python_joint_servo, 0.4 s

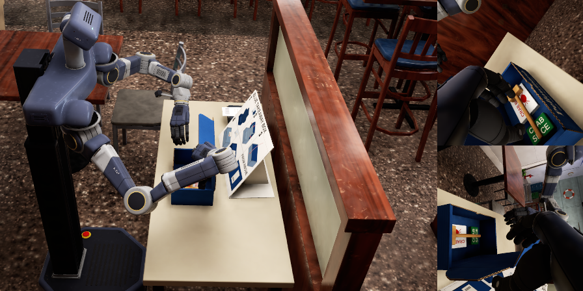R joints 38 69 -43 64 109 -116 -117, 502 -185 260, 25 53 -81, -79 60 15, 60, tips 15 9 125, 21 83 125, 4 84 126, -12 85 122, -27 83 110. L joints 57 73 -86 108 105 -64 -60, 396 81 169, 18 -16 -97, 22 97 -12, 41, tips 15 -19 124, 21 -75 125, 4 -75 125, -12 -76 122, -28 -78 109. Torso joints 577. Base. Camera 432 -1498 1362, 6 79 -61, 100 -3 7
right.servo_j([0.667, 1.197, -0.752, 1.111, 1.895, -2.018, -2.041])
right.gripper.move(0.060)
right.move_thumb(0.015, 0.009, 0.125)
right.move_index(0.021, 0.083, 0.125)
right.move_middle(0.004, 0.084, 0.126)
right.move_ring(-0.012, 0.085, 0.122)
right.move_little(-0.027, 0.083, 0.110)
left.servo_j([0.987, 1.278, -1.502, 1.893, 1.827, -1.118, -1.056])
left.gripper.move(0.041)
left.move_thumb(0.015, -0.019, 0.124)
left.move_index(0.021, -0.075, 0.125)
left.move_middle(0.004, -0.075, 0.125)
left.move_ring(-0.012, -0.076, 0.122)
left.move_little(-0.028, -0.078, 0.109)
torso.move(0.577)
base.move(0.000, 0.000, 0.000)

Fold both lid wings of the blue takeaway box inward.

right.servo_j([0.639, 1.358, -1.025, 0.867, 1.985, -2.011, -2.313])
right.gripper.move(0.042)
right.move_thumb(0.015, 0.018, 0.124)
right.move_index(0.021, 0.074, 0.125)
right.move_middle(0.004, 0.074, 0.126)
right.move_ring(-0.012, 0.075, 0.122)
right.move_little(-0.027, 0.077, 0.109)
left.servo_j([0.993, 1.294, -1.238, 1.512, 2.171, -1.528, -1.784])
left.gripper.move(0.040)
left.move_thumb(0.015, -0.019, 0.125)
left.move_index(0.021, -0.074, 0.125)
left.move_middle(0.004, -0.074, 0.125)
left.move_ring(-0.012, -0.075, 0.122)
left.move_little(-0.028, -0.077, 0.109)
torso.move(0.576)
